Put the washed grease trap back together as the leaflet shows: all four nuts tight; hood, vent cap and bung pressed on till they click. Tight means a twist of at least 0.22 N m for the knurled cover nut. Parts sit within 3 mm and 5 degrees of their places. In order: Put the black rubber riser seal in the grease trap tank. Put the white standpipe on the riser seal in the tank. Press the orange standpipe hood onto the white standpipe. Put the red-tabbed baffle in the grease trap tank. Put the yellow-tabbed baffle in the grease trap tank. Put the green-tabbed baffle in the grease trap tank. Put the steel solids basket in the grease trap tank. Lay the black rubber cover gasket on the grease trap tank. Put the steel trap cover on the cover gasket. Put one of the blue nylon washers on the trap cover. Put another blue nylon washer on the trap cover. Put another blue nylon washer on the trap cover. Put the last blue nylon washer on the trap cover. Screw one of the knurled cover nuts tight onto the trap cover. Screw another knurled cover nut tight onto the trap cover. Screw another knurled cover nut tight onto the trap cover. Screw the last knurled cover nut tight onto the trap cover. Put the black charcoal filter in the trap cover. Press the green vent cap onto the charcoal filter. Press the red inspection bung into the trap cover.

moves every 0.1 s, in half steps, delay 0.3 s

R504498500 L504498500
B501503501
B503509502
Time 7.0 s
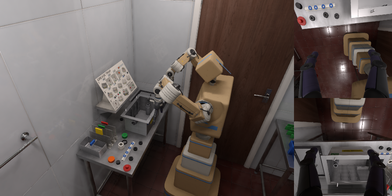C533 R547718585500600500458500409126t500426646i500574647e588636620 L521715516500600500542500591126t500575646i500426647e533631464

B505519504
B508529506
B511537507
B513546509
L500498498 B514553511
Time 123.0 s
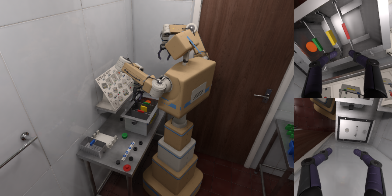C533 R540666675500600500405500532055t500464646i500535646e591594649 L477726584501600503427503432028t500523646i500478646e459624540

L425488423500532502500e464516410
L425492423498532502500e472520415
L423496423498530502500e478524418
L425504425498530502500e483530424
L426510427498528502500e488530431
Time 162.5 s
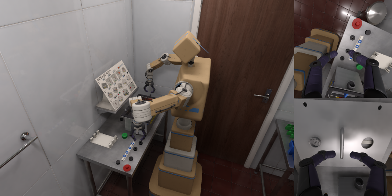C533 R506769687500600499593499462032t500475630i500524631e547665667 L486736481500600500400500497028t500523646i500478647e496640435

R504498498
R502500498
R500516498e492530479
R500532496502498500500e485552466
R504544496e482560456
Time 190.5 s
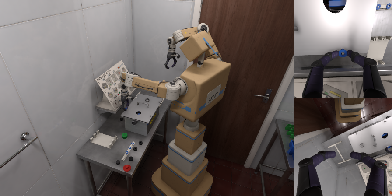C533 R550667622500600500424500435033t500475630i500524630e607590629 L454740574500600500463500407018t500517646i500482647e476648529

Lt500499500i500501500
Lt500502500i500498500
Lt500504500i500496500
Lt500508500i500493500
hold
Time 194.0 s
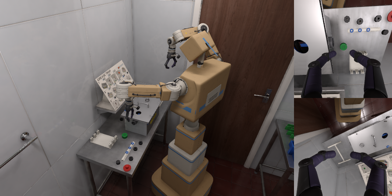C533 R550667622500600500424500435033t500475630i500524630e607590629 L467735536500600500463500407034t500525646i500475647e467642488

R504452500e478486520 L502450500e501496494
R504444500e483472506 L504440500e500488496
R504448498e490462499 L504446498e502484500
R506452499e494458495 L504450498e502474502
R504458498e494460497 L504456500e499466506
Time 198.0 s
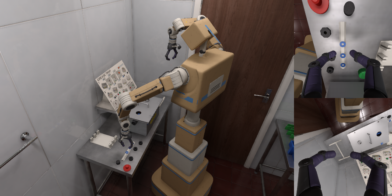C533 R550648622500600500424500435033t500475630i500524630e604577635 L462775497500600500407500536034t500525646i500475647e474653475

hold
L502518500
L500538500
L502544500500502500500
L502540500
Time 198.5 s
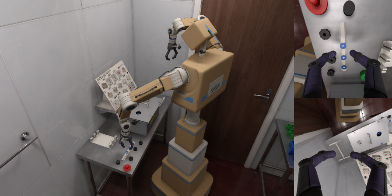C533 R550648622500600500424500435033t500475630i500524630e604577635 L462776497500600500407500536034t500525646i500475647e475655476

L502534500
L504522500
L504510498
hold
hold
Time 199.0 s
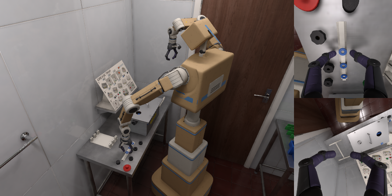C533 R550648622500600500424500435033t500475630i500524630e604577635 L462787497500600500407500537034t500525646i500475647e478664482

hold
hold
Lt500495500i500506500
hold
Lt500495500
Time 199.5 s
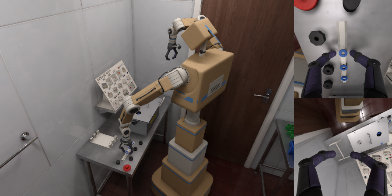C533 R550648622500600500424500435033t500475630i500524630e604577635 L462788497500600500407500537034t500525646i500475647e478665483

Lt500495500i500506500
Lt500495500i500506500
Lt500495500i500506500
Lt500498499i500504498
Lt500497498i500506497
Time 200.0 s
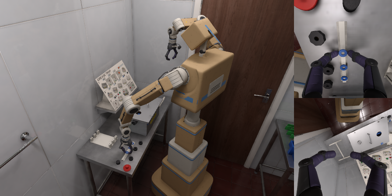C533 R550648622500600500424500435033t500475630i500524630e604577635 L462787497500600500407500537020t500519646i500482647e478665483

hold
Li500505498
Li500504499
L502494500
L502488500
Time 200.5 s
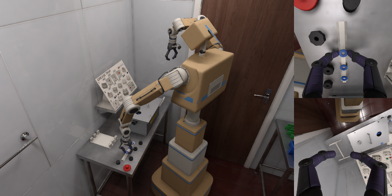C533 R550648622500600500424500435033t500475630i500524630e604577635 L462787497500600500407500537019t500519646i500483646e478665482

L504472502
L508454505
L520434520
L537420538
L549416553
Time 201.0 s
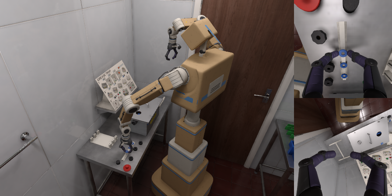C533 R550648622500600500424500435033t500475630i500524630e604577635 L462783497500600500407500537019t500518646i500482647e476661480

L555424559e486462503
L559426562e484466517
L562428566e486474525
L562430564
L562428564
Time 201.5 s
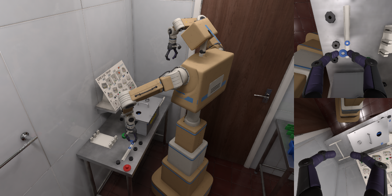C533 R550648622500600500424500435033t500475630i500524630e604577635 L474763510499600500407499537019t500518646i500482647e472648476

L561428562
L560426564
L560430570
L557438576e493478598
L559442582
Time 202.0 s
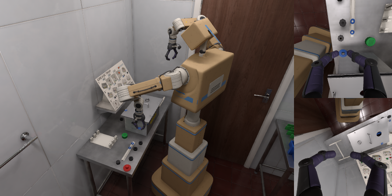C533 R550648622500600500424500435033t500475630i500524630e604577635 L489744527499600501407499537019t500518646i500482647e469644487

L559448584e509470615
L559460582e520468614
L555474577e527476603
L541498556
L523516530
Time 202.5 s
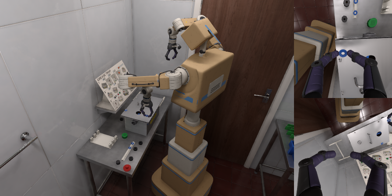C533 R550648623500600500424500435033t500475630i500524630e604577634 L503731547500600500407499537019t500518646i500482647e471637514

L509516509
hold
hold
hold
L501506492
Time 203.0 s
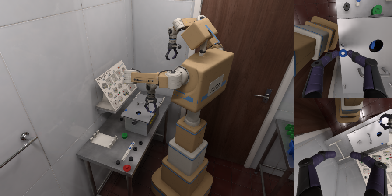C533 R550648623500600500424500435033t500475630i500524630e604577634 L508733555500600500407500537019t500518646i500482647e475638524

L497516488
L497520490
L499520494
L500516496
L502510498
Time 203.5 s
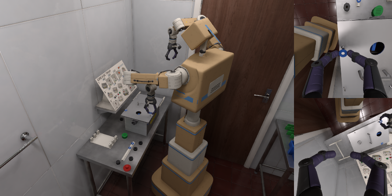C533 R550648623500600500424500435033t500475630i500524630e604577635 L508736554500600500407500537019t500518646i500482647e474641522

L502506500
L504506498
hold
hold
L502498500
